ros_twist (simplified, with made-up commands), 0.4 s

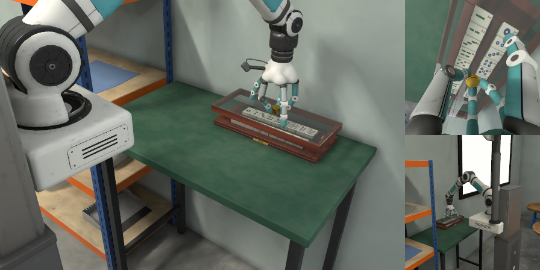R 685 -98 89, 0 0 -100, 91 -42 0, 23, tips 0 -19 146, 89 -29 145, 12 16 146, -11 16 146, -89 -29 145. Base. Camera -209 -632 612, 63 58 -52, 68 -73 1

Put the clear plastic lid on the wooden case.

twist: {linear: {x: 0.007, y: 0.003, z: -0.005}, angular: {x: 0.00, y: 0.00, z: 0.00}}
gripper: {position: 0.008}
thumb: {thumb_x: 0.000, thumb_y: 0.000, thumb_z: 0.000}
index: {index_x: 0.000, index_y: 0.000, index_z: 0.000}
middle: {middle_x: 0.000, middle_y: 0.000, middle_z: 0.000}
ring: {ring_x: 0.000, ring_y: 0.000, ring_z: 0.000}
little: {little_x: 0.000, little_y: 0.000, little_z: 0.000}
cmd_vel: {linear: {x: 0.000, y: 0.000}, angular: {z: 0.000}}
